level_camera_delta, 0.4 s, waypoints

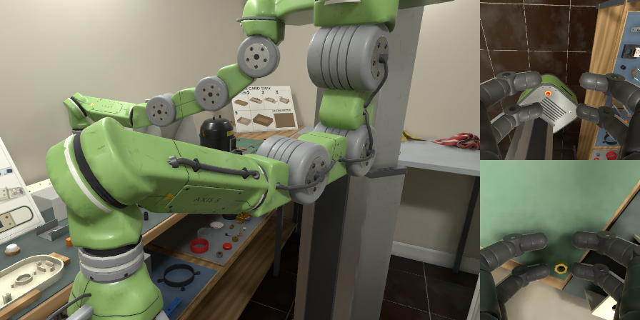R -532 417 1098, 0 100 0, 9 0 -100, 22, tips 18 -19 131, 18 19 131, -18 19 131, -18 -19 131. L -126 350 289, -2 100 2, -91 -2 42, 35, tips 18 26 131, 18 -25 131, -18 -26 131, -18 25 130. Base. Camera 1248, 1 29 96, 100 -2 0

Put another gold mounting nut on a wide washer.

R500500500499501501487t500507500i500493500m500493500r500508500 L500501500500500500501t500500500i500499500m500500500r500500501 B500500500
